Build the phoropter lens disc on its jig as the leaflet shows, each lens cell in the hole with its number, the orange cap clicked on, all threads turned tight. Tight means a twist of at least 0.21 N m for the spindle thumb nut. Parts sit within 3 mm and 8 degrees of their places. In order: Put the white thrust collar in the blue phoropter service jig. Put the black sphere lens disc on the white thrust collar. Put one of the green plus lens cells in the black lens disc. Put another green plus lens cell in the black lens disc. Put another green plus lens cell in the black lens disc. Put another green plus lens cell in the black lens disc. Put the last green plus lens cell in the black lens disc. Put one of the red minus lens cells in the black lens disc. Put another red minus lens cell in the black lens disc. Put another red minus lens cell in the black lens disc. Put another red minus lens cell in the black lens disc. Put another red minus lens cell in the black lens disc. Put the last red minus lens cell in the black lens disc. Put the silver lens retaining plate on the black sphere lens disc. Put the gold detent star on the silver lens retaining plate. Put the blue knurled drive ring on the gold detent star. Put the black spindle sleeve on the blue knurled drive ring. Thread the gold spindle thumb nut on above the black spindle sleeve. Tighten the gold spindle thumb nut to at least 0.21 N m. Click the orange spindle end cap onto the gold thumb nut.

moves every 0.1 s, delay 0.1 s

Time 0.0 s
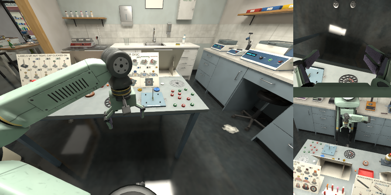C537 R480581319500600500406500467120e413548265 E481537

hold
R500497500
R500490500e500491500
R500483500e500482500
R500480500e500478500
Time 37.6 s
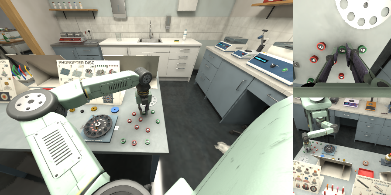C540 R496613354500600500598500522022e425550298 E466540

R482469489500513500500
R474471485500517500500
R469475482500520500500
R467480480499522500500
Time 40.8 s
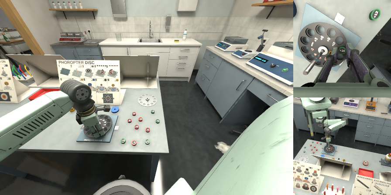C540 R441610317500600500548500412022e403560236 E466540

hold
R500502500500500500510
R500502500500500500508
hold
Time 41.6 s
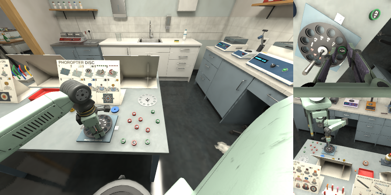C540 R441608317500600500548500412035e403559236 E466540

R508477502
R520478505
R535482510
R546487513
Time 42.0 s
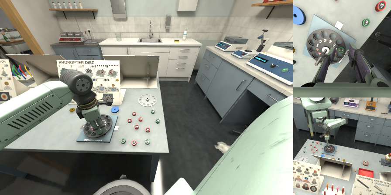C540 R449599319500600500548500412038e404552242 E466540

R550492513
R551494513
R552496514
R552497515e514492549
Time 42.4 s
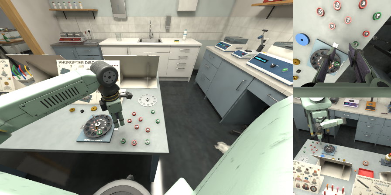C540 R471596325499600500548500412038e409544261 E466540

R551498516e514501552
R551501516e519501552
R551505516e522508554
R550509516e524509551
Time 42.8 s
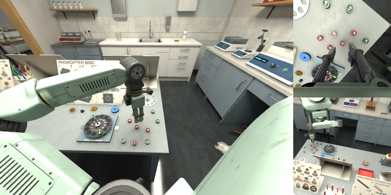C540 R493596332499600500548500412038e418544284 E466540

R550514516
R545519513
R539524510501500499500
R526523508
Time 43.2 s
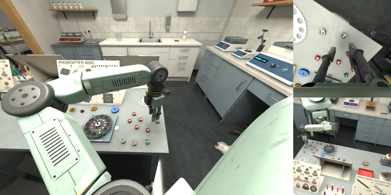C540 R513604338499600500548500412038e431545302 E466540

R513519505
R505513502
hold
hold
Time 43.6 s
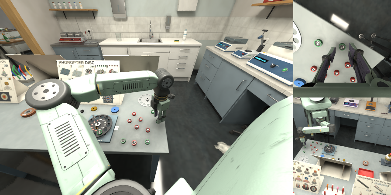C540 R517610339500600500548500412038e433547306 E466540

hold
hold
hold
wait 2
R500506500
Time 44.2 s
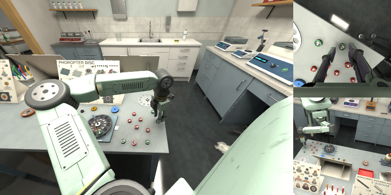C540 R517610339500600500548500412038e433547305 E466540

R500512501
R500514500
R500512500
R500507500
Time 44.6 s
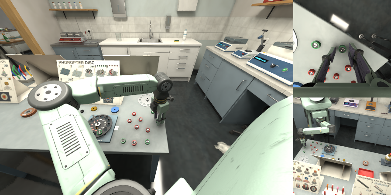C540 R517615339500600500548500412038e433549306 E466540

hold
hold
R500499500500500500462
hold
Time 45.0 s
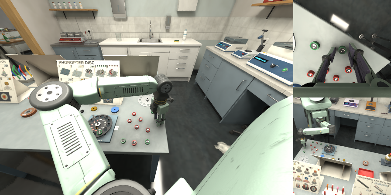C540 R517616339500600500548500412037e433549306 E466540

R500500500
hold
hold
hold
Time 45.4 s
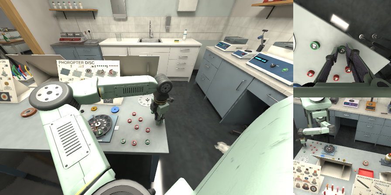C540 R517616339500600500548500412022e433549306 E466540

hold
hold
R500493500500499500500
R498485500500497500500
R490476499500490500500e492503494
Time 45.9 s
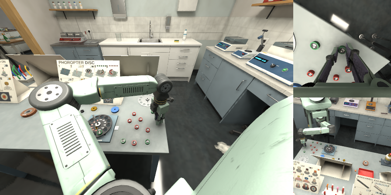C540 R517614339500600500549500413022e433548305 E466540

R481470498500483500500e486504488
R473471498499478500500e483494479
R468475498499475500500e483487473
R466479499500473501500e483486471
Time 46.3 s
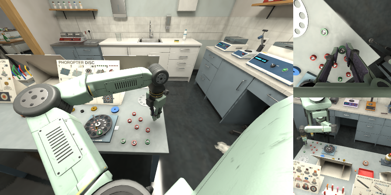C540 R508602338501600500570500429022e425546297 E466540

R466483500500472501500
R467485501500471500500e485498476
R466487502500470500500e485506480
R465491503499470500500e487502479
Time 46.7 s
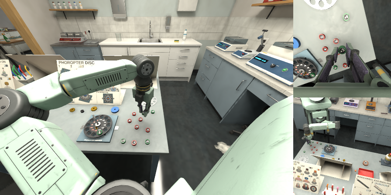C540 R493594338501600501594500465022e418545286 E466540

R465494503499470500500e489495476
R465496502500470501500e491492474
R464498502500469501500
R465500503500470500500
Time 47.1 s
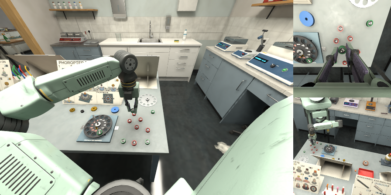C540 R478592339500600500599500510022e414543275 E466540

R465502502500471500500e493498478
R464503502500471501500e490511484
R462505502500471501500e490513485
R461507502500473500500
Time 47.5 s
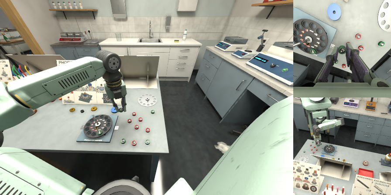C540 R462592340500600500585500552022e410545266 E466540

R461508501500474500500
R463511501500477501500
R466514501500481501500
R478513501500487500500
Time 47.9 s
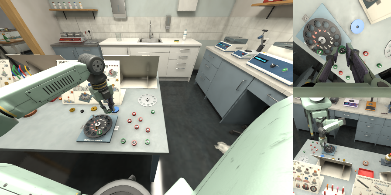C540 R446597341500600500561500580022e408546259 E466540

R489510501500493500500
R496506500500497501500
hold
R500500500
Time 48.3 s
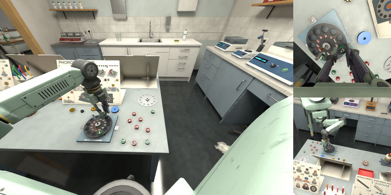C540 R441601341500600500552500585022e407547258 E466540

hold
hold
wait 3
R500507500
R500514499
